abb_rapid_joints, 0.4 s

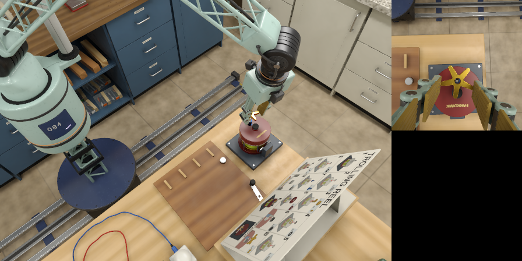R joints -36 50 78 8 59 -139, 723 549 198, -18 3 -98, 17 98 0, 58. Torso joints 234. Camera 1101 30 1056, -45 31 -83, 65 75 -7
MoveAbsJ [-35.6,50.0,78.0,8.5,59.5,-139.1], vmax, fine, tool0;
g_MoveTo 57.7;
Set_torso [233.8];

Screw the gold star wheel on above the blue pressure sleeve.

MoveAbsJ [-35.6,50.3,78.2,8.5,58.9,-139.2], vmax, fine, tool0;
g_MoveTo 40.2;
